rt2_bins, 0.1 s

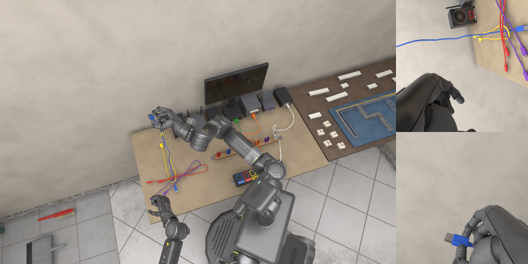R 566 -135 585, 88 47 -2, 47 -88 -7, 2, tips 18 37 106, 18 63 107, 6 45 62, -10 43 56, -22 41 51. L 499 109 228, 82 20 -53, -24 97 0, 29, tips 15 -16 125, 15 -77 125, 7 -44 74, -10 -40 66, -21 -39 59. Base. Camera 141 265 1461, 23 -42 -88, -91 -41 -4

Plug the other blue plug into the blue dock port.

0 128 128 135 129 125 127 255 128 128 128 128 128 128 128 128 128 128 128 128 128 128 128 127 115 128 128 127 131 179 128 128 128 128 128 128 128 128 128 128 128 128 128 128 128 128 128 128
